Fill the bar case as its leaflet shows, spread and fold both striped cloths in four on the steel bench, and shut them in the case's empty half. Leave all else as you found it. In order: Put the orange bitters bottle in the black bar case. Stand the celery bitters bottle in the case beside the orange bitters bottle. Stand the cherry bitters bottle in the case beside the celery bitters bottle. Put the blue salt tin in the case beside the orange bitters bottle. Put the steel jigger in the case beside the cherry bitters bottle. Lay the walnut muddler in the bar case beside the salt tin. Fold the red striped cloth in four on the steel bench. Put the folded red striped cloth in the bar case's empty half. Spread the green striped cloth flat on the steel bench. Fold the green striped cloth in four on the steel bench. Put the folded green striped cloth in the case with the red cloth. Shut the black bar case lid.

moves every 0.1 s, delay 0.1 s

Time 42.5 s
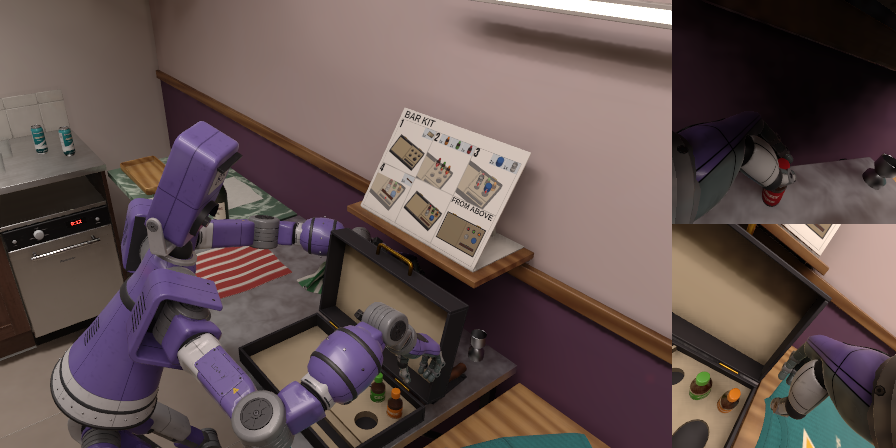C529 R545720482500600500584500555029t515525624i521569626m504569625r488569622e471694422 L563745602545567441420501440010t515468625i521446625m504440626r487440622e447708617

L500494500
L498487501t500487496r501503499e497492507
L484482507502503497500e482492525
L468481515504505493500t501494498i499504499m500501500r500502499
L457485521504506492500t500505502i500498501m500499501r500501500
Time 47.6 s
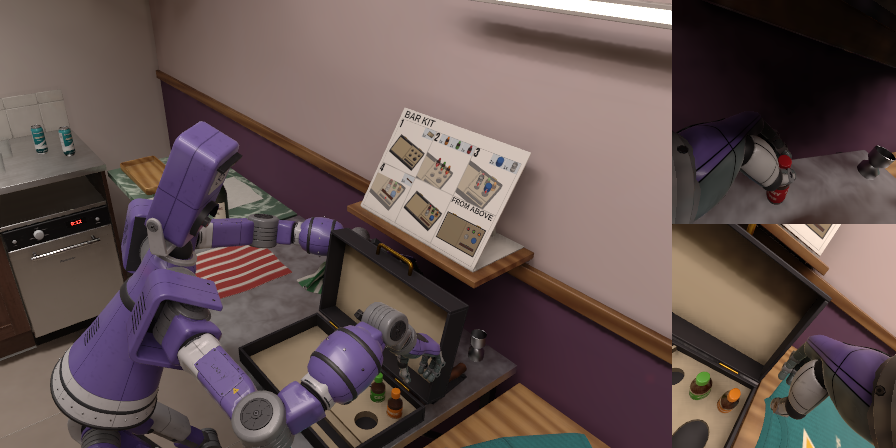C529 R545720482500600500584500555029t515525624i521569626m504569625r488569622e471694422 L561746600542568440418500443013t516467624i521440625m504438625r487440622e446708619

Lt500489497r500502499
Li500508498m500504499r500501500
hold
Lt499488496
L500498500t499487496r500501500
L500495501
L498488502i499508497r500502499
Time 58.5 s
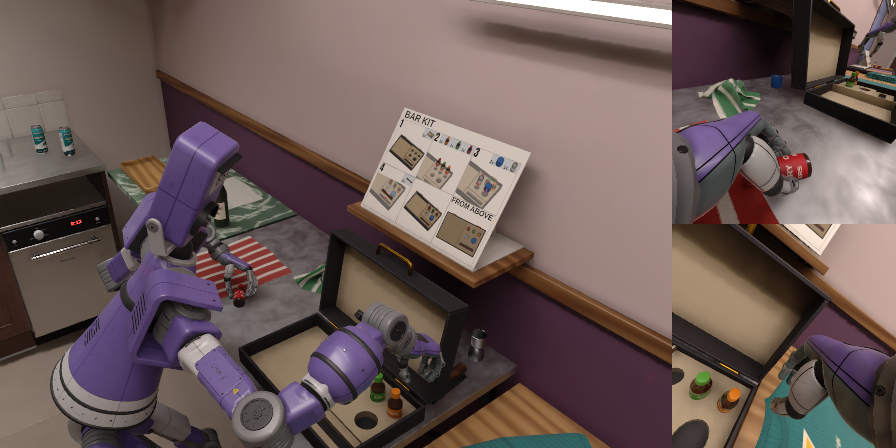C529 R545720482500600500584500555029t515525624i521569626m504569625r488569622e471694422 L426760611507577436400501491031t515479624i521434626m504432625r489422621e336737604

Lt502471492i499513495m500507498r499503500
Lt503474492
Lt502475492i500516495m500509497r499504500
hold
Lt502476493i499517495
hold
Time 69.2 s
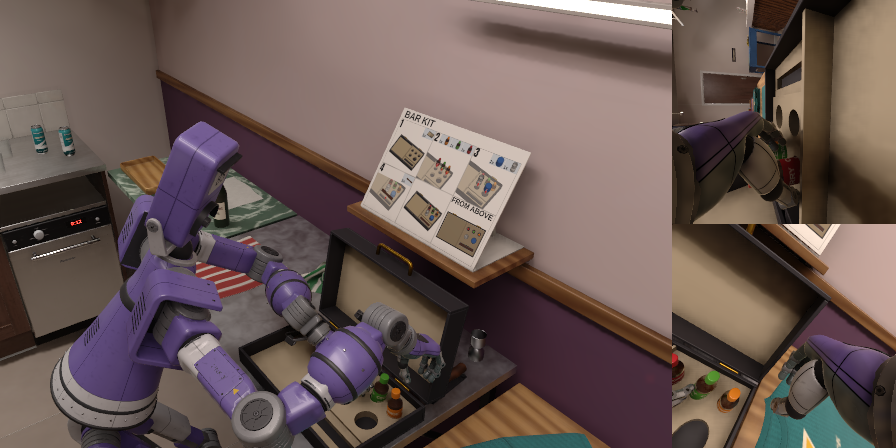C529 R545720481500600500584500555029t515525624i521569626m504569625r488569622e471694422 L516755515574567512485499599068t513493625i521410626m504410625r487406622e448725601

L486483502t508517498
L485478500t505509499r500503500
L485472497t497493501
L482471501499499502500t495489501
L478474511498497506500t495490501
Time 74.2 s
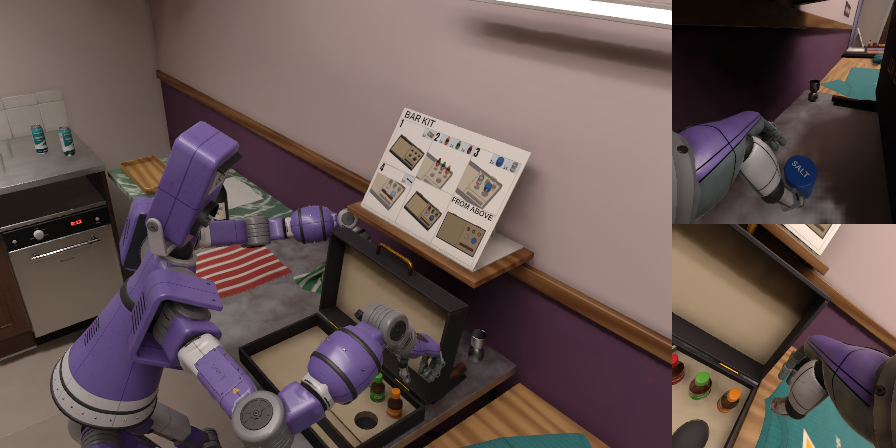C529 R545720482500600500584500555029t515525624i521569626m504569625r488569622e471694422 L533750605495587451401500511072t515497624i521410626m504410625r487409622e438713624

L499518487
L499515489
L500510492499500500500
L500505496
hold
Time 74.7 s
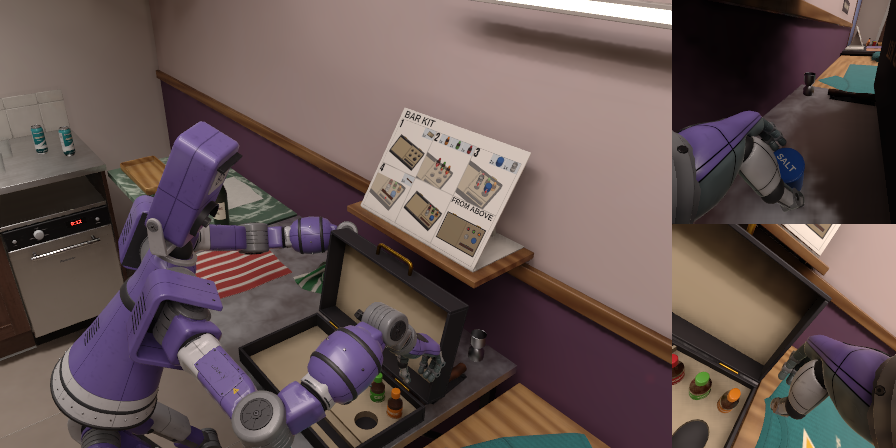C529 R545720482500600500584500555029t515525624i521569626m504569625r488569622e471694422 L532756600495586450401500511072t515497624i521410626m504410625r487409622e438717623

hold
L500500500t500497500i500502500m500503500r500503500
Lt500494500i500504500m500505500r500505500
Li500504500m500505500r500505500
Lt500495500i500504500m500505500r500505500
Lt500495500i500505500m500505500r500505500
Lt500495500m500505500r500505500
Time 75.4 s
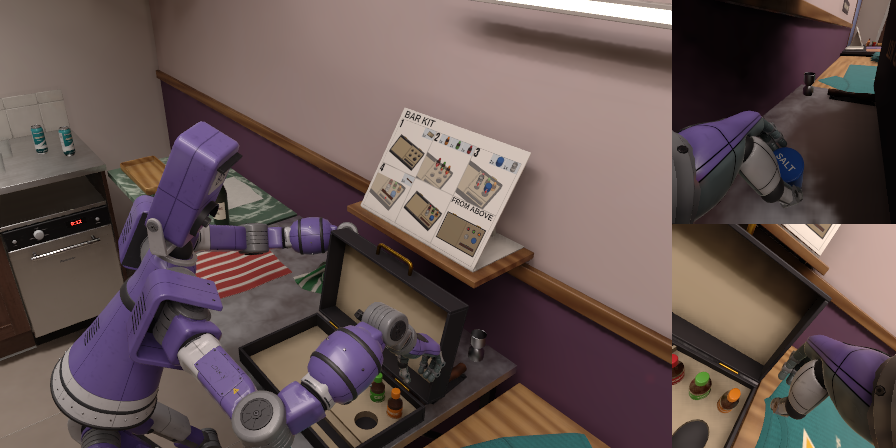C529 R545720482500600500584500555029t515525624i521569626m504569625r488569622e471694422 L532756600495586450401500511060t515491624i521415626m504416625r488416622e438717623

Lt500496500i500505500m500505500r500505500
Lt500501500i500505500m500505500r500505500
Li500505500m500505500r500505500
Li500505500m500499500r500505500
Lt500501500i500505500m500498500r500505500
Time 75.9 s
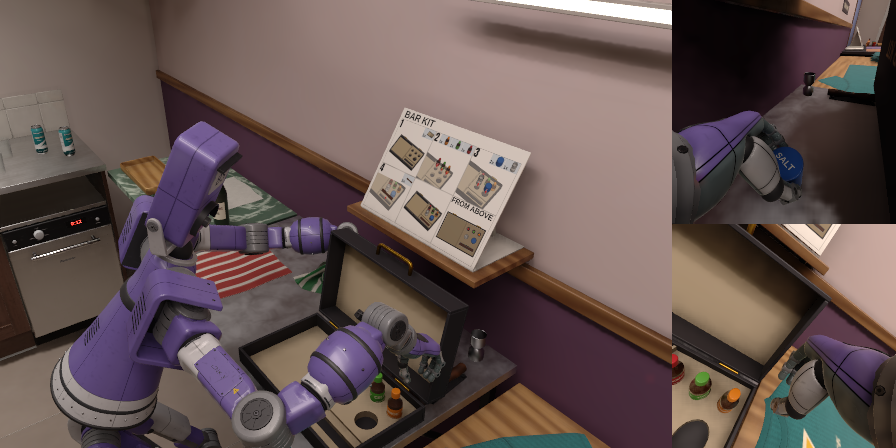C529 R545720482500600500584500555029t515525624i521569626m504569625r488569622e471694422 L532756600495586450401500511051t515489624i521422626m504423625r488423622e438717623

Li500505500r500505500
Lt500495500i500502500m500502500r500503500
Lt501486499i500505499m500505499
Lt501478497i500509498m500507499
Lt501478497i499513497
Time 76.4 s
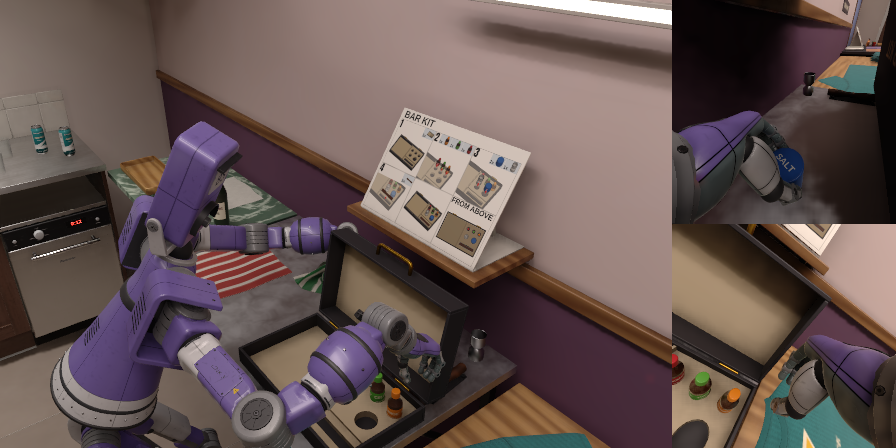C529 R545720482500600500584500555029t515525624i521569626m504569625r488569622e471694422 L532756600495586450401500511048t515487624i521425626m504423625r488429622e438717623

R499500501 L500499500t501478497i499515497m501508499r500501500
R492499508 L500494500i499516497r500502500
R484497517 L498486501t502478496
R473495528499501501500 L489477506i499515497m500508498
R465494536 L478470512500499500500e478491524
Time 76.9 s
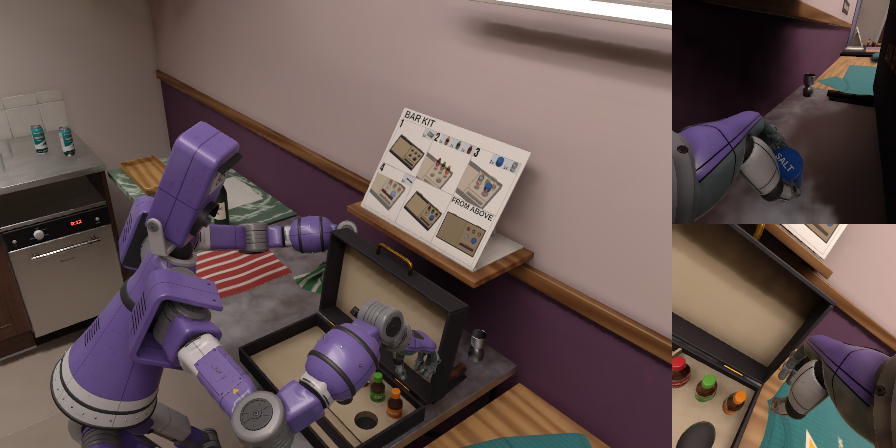C529 R541719486500600500584500554029t515525624i521569626m504569625r488569622e471694423 L532753600494586450401500511046t515486624i521426626m504424625r488430622e436716625

R461493541498501501500 L469468517e469491529
R461493541 L465469519500499500500e465490529
R463494540499500501500 L463471519e466492525
R464494539499500501500 L463469519499499500500e466490523
R469495533499500501500 L462470519
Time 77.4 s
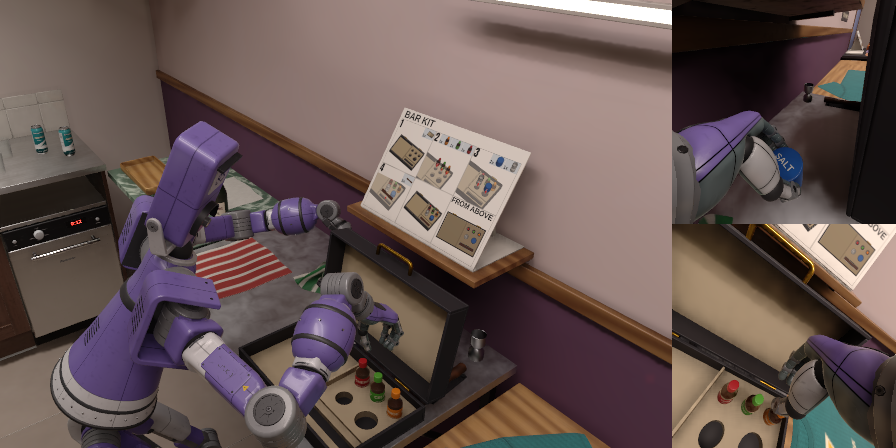C529 R521716507499600497585502553029t515525624i521569626m504569625r488569622e479696431 L515737609496587451400500509046t515486624i521426626m504424625r488430622e419711639

R478496524499501501500 L463471520500499501500
R488498512 L470476516
L478482511
L489491505
L496496502
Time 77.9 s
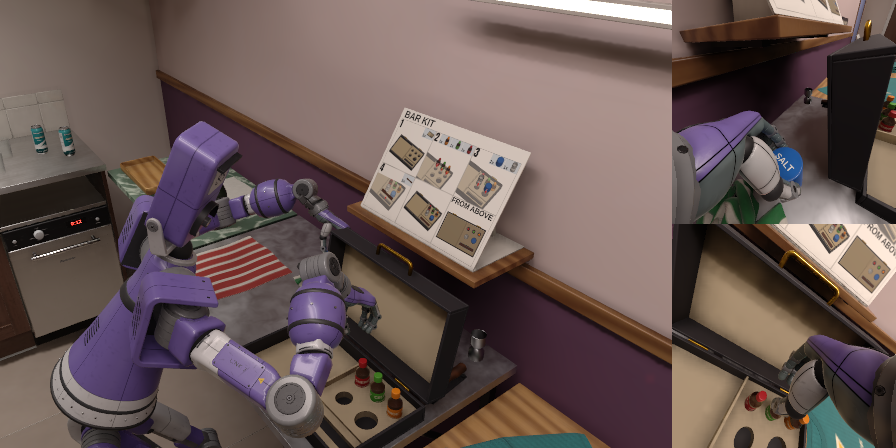C529 R513714515498600496585504552029t515525624i521569626m504569625r488569622e484697436 L500725617496587451400500507046t515486624i521426626m504424625r488430622e406706645

hold
hold
hold
B499499502
B498496504
B498493508
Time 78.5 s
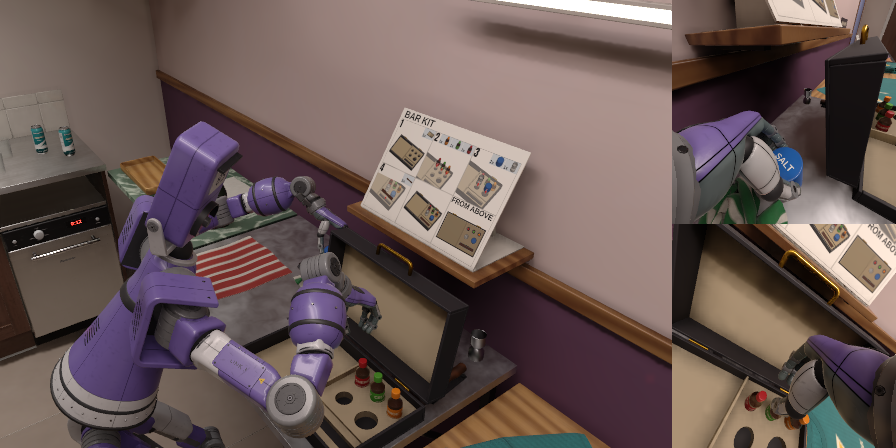C529 R513714515498600496585504553029t515525624i521569626m504569625r488569622e484697436 L499725617496587450400500507046t515486624i521426626m504424625r488430622e406706645

B497490511
B495488514
B494485518
B493483521
B492480524
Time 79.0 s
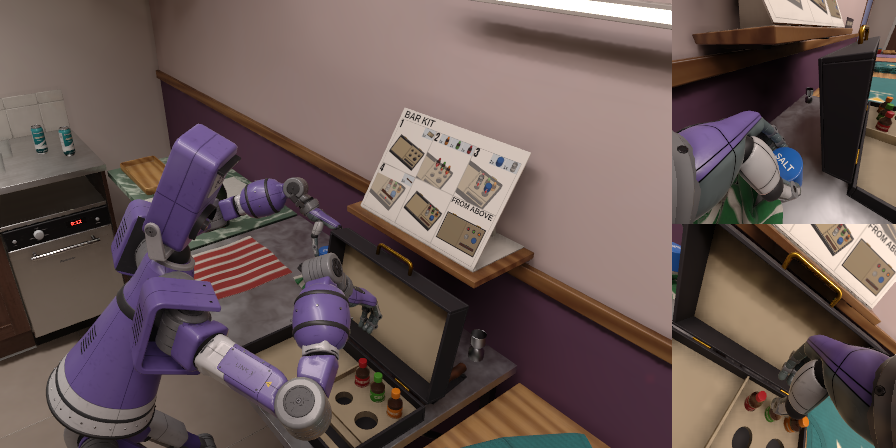C529 R513714515498600496582504558029t515525624i521569626m504569625r488569622e489697434 L493725616499587450400500501046t515486624i521426626m504424625r488430622e399706638

B491478526
B490475529
B490473531
B489471534
B489468538
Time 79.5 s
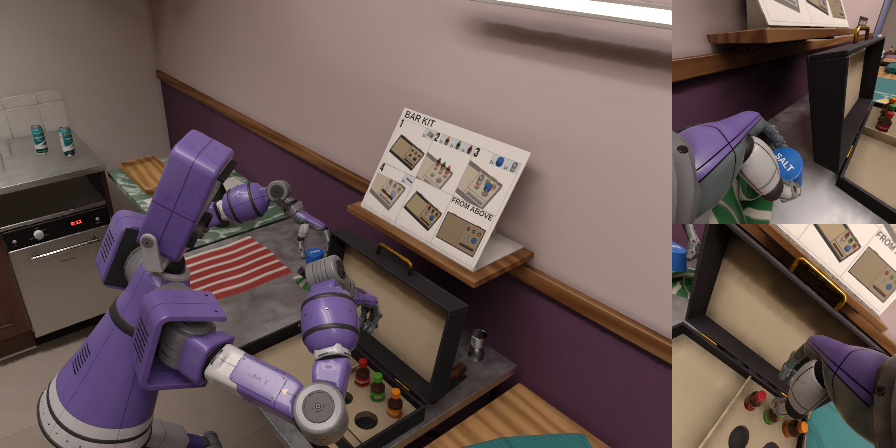C529 R514714514499600496575504566029t515525624i521569626m504569625r488569622e498697432 L483725613505587450400500491046t515486624i521426626m504424625r488430622e387706624

B488466539
B487465540
B486463543
B486462545
B486461546
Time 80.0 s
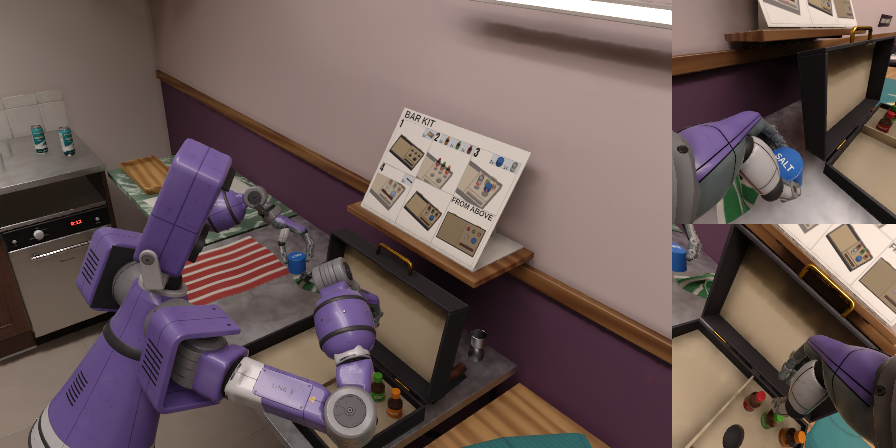C529 R514714513499600495564504577029t515525624i521569626m504569625r488569622e512697430 L469725606512587452403500476046t515486624i521426626m504424625r488430622e372706603

B486460547
B486460547
B485459549
B484457550
B484458549
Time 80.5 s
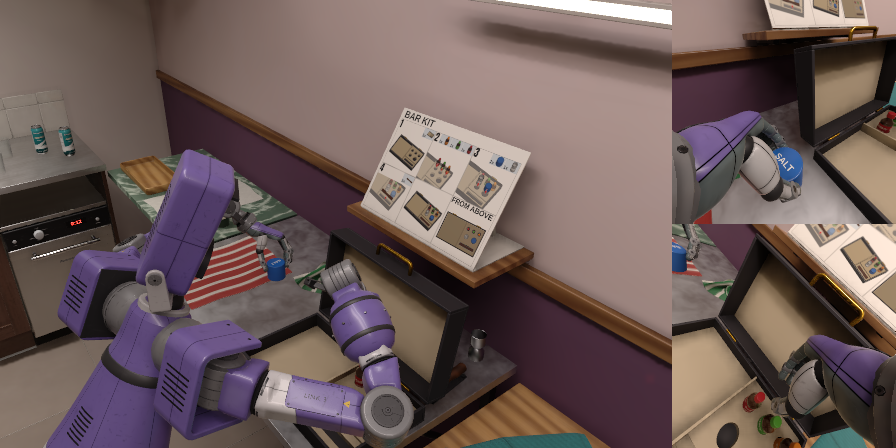C529 R515714513500600495550504587029t515525624i521569626m504569625r488569622e528697430 L455725596520587454409500459046t515486624i521426626m504424625r488430622e360706577

B485458549
B485457550
B485458548
L500500500 B485459548
B486460547
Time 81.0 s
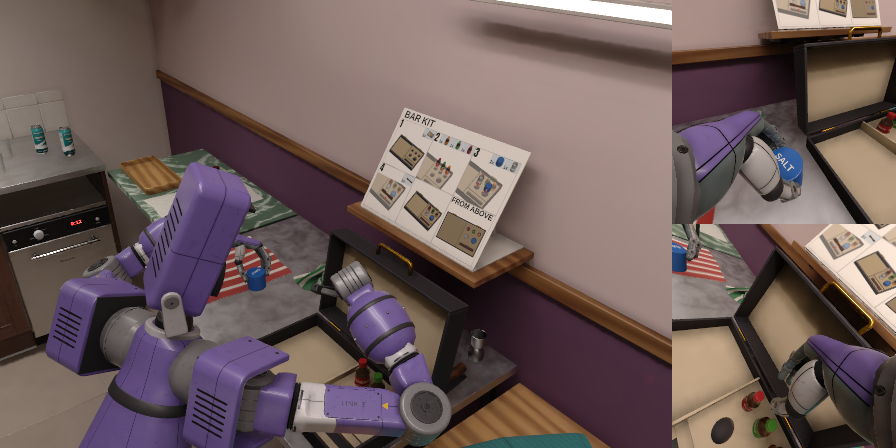C529 R517714512501600496533504594029t515525624i521569626m504569625r488569622e544697433 L442725583528587459418500443046t515486624i521426626m504424625r488430622e352706547

B486461546
R500500501 B486462545
B486463543
B487465541
B487466540
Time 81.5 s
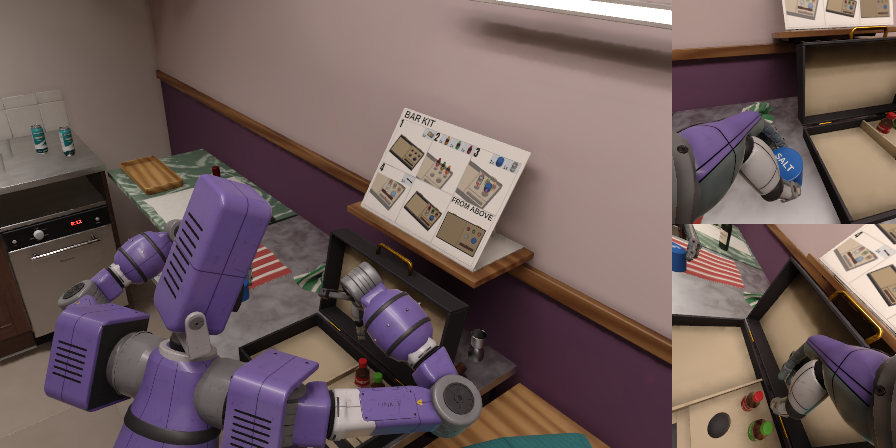C529 R518714512502600496518504598029t515525624i521569626m504569625r488569622e557697438 L432725570535587464428500431046t515486624i521426626m504424625r488430622e350706520

B488468538
B489469536
B490471534
B490473531
B490476528
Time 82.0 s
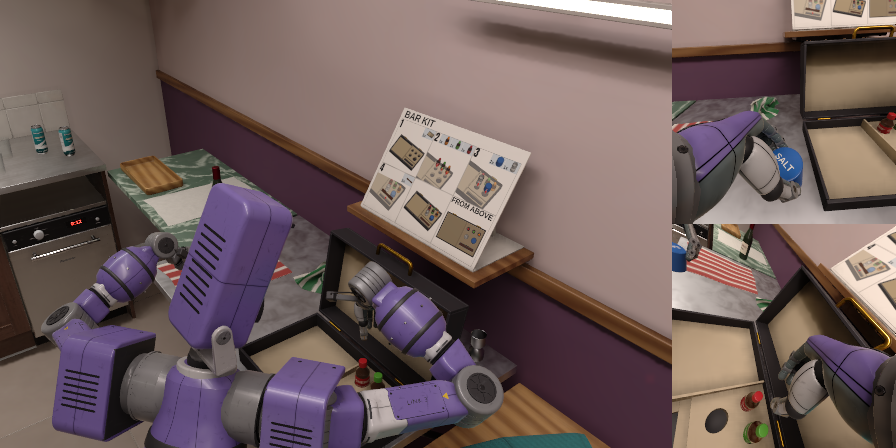C529 R519714513502600496505504600029t515525624i521569626m504569625r488569622e567697444 L427725559539587469437500422046t515486624i521426626m504424625r488430622e351706498

Lt501477496i500514497 B492479525
B493481523
B494484520
B494486516
B495489513
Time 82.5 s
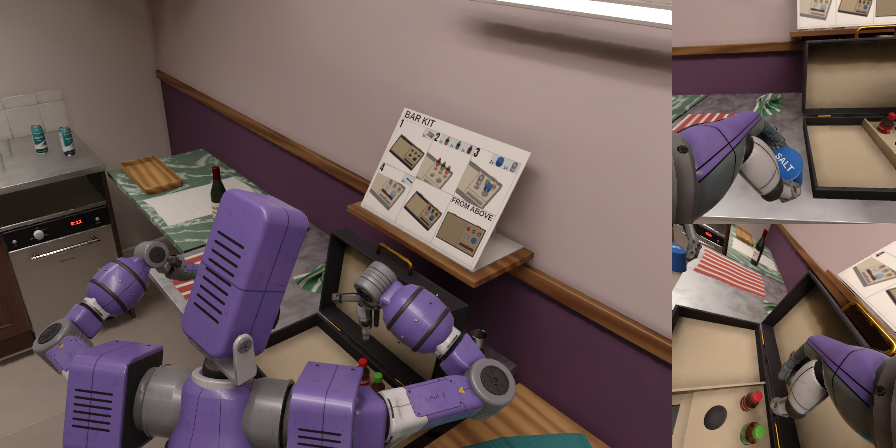C529 R519714513502600496497504600029t515525624i521569626m504569625r488569622e573697448 L424725552541587472444500417046t515486624i521426626m504424625r488430622e353706485

B497492510
B498495507
hold
hold
hold
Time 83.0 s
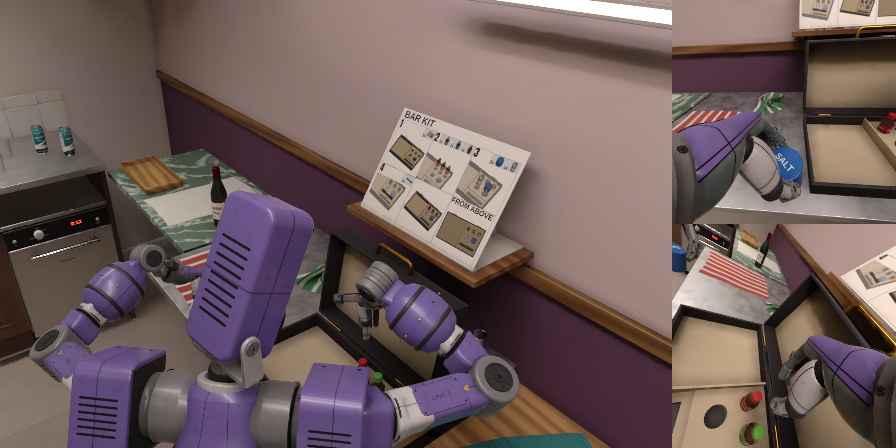C529 R519714513502600496495504600029t515525624i521569626m504569625r488569622e574697449 L423725550542587473445500416046t515486624i521426626m504424625r488430622e354706482

hold
hold
hold
L509501494
L520503486500499500500
L533505478500498500500m501508498r500503499
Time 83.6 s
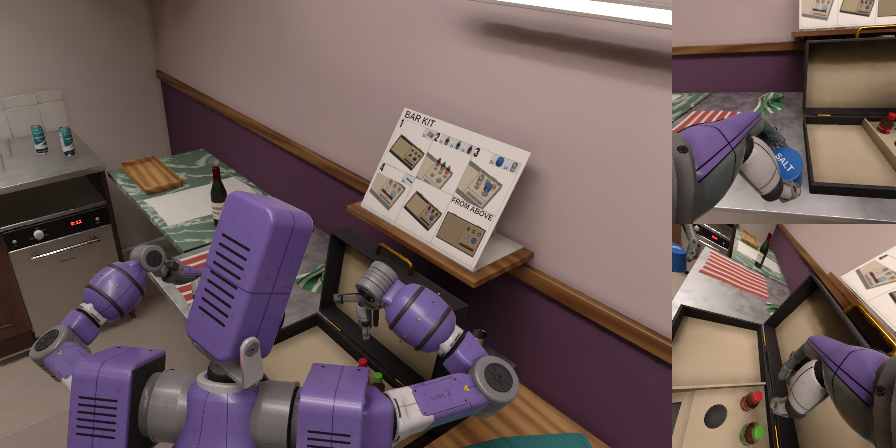C529 R519714513502600496495504600029t515525624i521569626m504569625r488569622e574697449 L425725548542587473446500416046t515486624i521426626m504424625r488430622e354707481

L541506472500498500500
L546507469500498500500
L547507469500498500500
L545507470500498499500
L545507470500498499500
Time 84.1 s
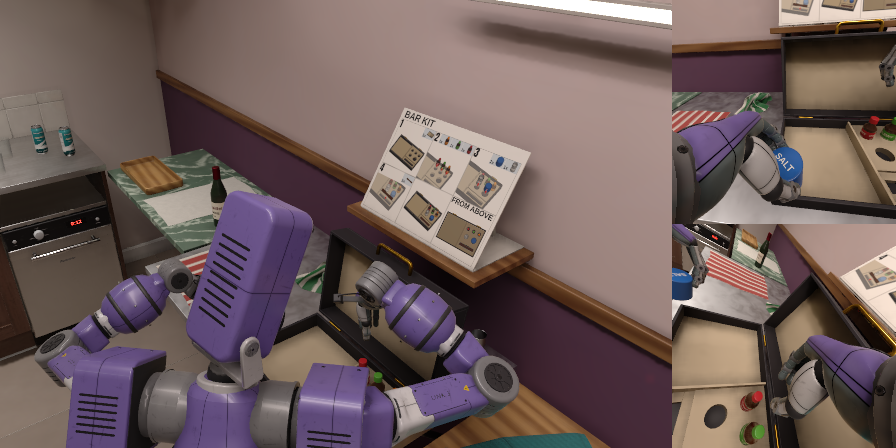C529 R519714513502600496495504600029t515525624i521569626m504569625r488569622e574697449 L448729534542587475449500414046t515486624i522426626m504424625r487432621e358712483

L545507470500497500500e520509513
L545506470e524509515
L546506469500498500500
L546507469500498500500
L545507469500498500500
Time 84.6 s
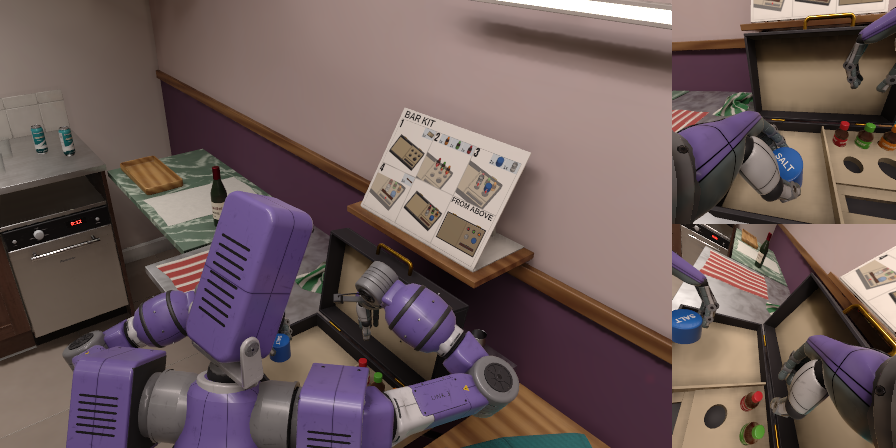C529 R519714513503600496495504600029t515525624i521569626m504569625r488569622e574697449 L472732518544587477453500412046t515486624i522426626m504424625r487432621e372718491

L547507469500498499500
L545507470500497499500
L545507469e548511509
L545506470500498500500e550508507
L545506470500498500500e553509503
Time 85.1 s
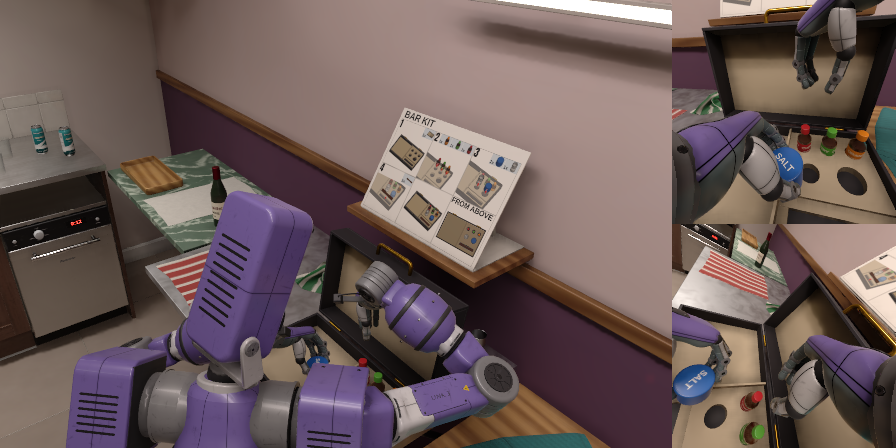C529 R519714513503600496495504600029t515525624i521569626m504569625r488569622e574697449 L496736502545587478456500410046t515486624i522426626m504424625r487432621e396725496

L546507469500498500500t502477496r500501500e554509498
L544507470500498500500e552507495
L536505476500498500500e542504494
L527504481500498500500e532503494
L513502491
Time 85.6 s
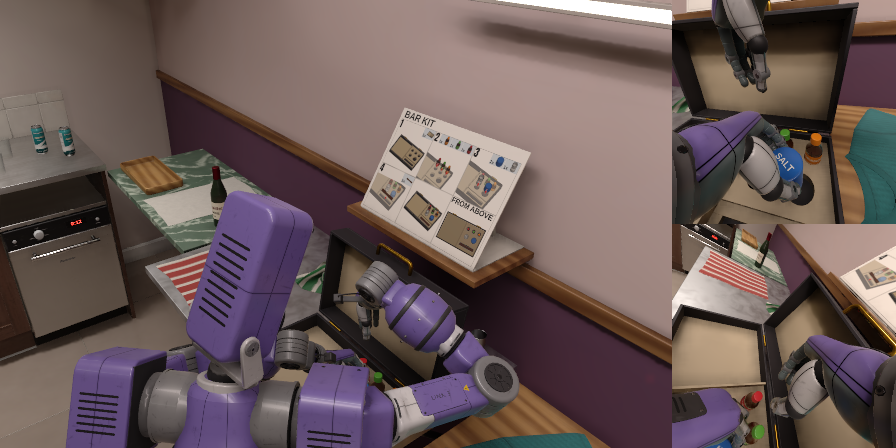C529 R519714513503600496495504600029t515525624i521569626m504569625r488569622e574697449 L518740488546587480460500408046t515486624i522426626m504424625r487432621e420728494

L504500497
hold
hold
hold
L500505500501500500500
L499511499
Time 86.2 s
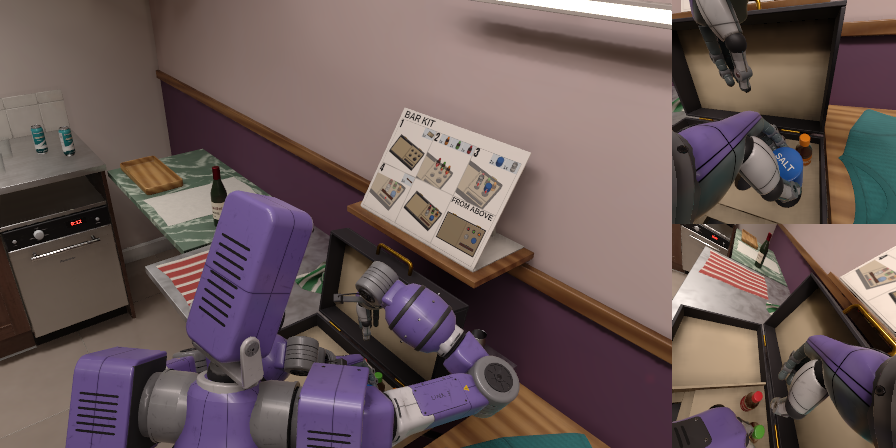C529 R519714513502600496495504600029t515525624i521569626m504569625r488569622e574697449 L520740486546587481460500408046t515486624i522426626m504424625r487432621e421729494

L499517499502500500500
L500519499
L500516499
L500510500
L499504500
